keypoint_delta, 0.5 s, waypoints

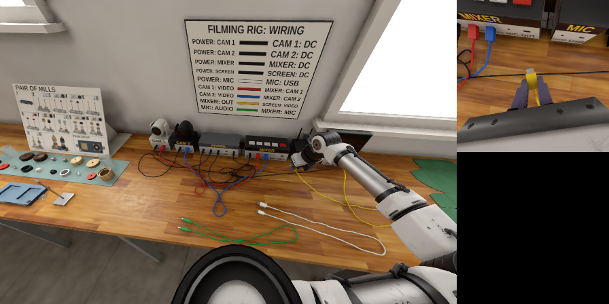R 302 535 446, -7 94 32, 97 -1 23, 19. Base. Camera 1467, 0 70 72, 100 0 0

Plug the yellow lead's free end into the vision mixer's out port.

R456528547545499512509500490 B499500500
